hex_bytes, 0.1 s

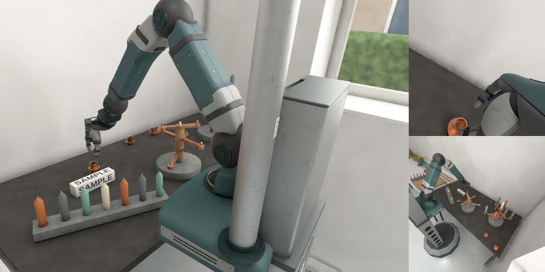R -378 486 918, -11 99 -10, -69 0 73, 25, tips 15 19 124, 15 74 125, 6 43 74. Base. Camera 1342, 3 40 92, 100 -7 0

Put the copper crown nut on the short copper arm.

8088048397F779777DBD2800800800800800800800800800800800800
